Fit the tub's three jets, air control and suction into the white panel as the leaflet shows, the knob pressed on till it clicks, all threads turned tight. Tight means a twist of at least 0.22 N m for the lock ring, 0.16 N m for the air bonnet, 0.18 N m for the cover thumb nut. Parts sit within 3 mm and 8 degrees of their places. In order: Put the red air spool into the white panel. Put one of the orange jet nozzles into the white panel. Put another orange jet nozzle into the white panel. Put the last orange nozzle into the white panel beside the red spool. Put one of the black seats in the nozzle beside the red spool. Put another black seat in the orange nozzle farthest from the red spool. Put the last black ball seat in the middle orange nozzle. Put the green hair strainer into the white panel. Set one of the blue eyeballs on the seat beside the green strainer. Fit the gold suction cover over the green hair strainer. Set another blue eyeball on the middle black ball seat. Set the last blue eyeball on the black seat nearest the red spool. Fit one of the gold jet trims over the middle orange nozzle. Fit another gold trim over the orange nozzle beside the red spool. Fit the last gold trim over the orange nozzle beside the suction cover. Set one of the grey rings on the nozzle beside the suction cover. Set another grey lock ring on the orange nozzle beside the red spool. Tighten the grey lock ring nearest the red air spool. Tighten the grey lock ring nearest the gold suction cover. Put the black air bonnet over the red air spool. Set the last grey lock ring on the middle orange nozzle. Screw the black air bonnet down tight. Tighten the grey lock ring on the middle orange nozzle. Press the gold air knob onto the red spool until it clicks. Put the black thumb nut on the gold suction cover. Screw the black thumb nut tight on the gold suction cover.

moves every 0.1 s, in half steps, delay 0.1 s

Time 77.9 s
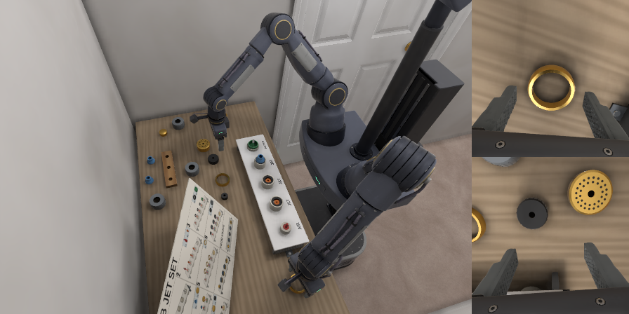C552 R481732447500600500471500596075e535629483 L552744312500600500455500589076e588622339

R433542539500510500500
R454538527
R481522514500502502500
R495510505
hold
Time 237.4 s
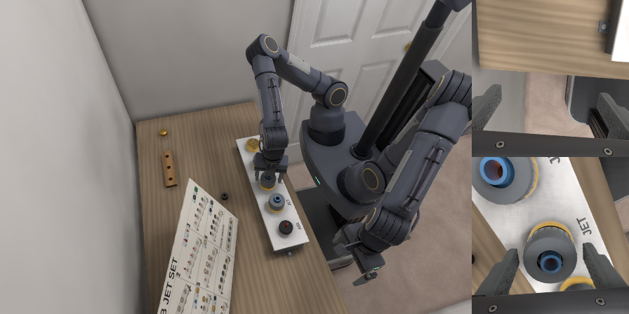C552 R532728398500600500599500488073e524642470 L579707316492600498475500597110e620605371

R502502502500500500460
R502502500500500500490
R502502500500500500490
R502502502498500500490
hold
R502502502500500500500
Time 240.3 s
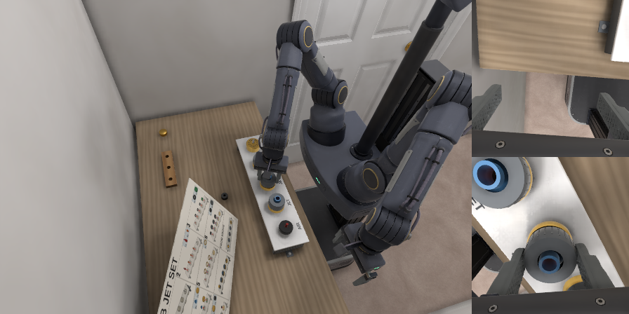C552 R532728398500600500404500529056e546622458 L579707316492600498475500597110e620605371

R502506500500618500500
R502506500500620500500
R502506500500618500500
R502504500500616500500
R502504500500618500500
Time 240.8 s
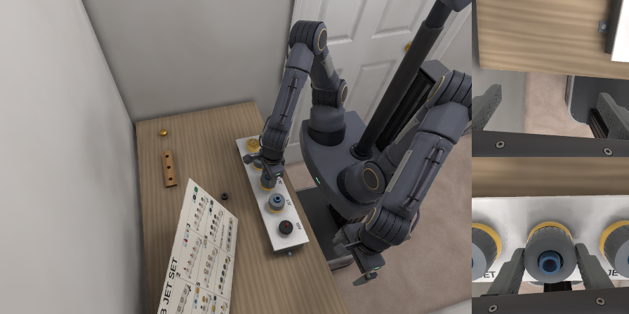C552 R532728398500600500477500597056e555618452 L579707316492600498475500597110e620605371

R502504500500618500500
R502504500500618500500
R502504500500618500500
R502504500500618500500
R502504500500618500500
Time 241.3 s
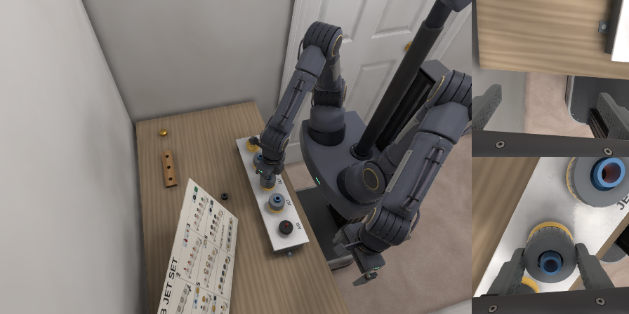C552 R532728398500600500572500569056e564617445 L579706316492600498475500597110e620605371

R502504500500618500500e534500474
R502504500500618500500
R502504502500618500500
R502504500500612500500
R502504500500576500500
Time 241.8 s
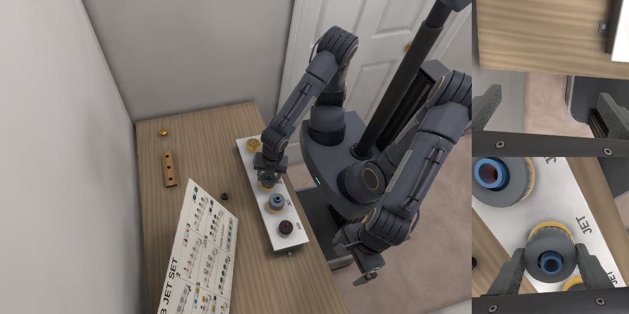C552 R532728398500600500596500473056e573617438 L579707316492600498475500597110e620605371

R502504500500534500510
R502504500500512500500
R502504500500508500500
Re509500494
R502502502
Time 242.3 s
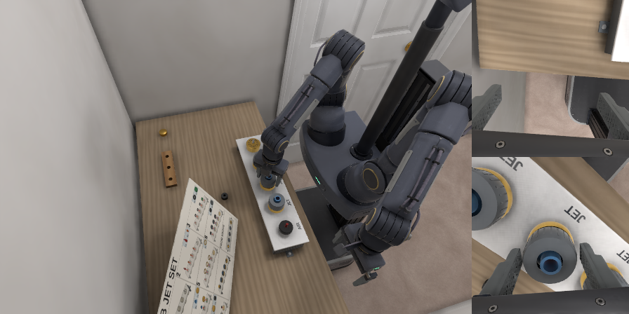C552 R532729398500600500585500448066e577618434 L579707316492600498475500597110e620605371

hold
hold
hold
hold
R502502502500454500500
R502502502500408500500
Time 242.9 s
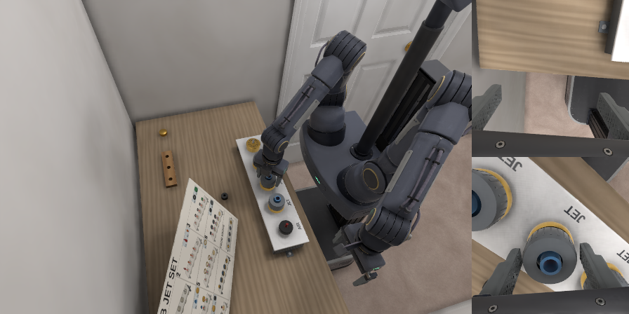C552 R532729398500600500587500450066e578618433 L579707316491600498475500597110e620605371

R502500502500386500500
R502500502500382500500
R502500502498384500500
R502502502498382500500
R502502502500382500500
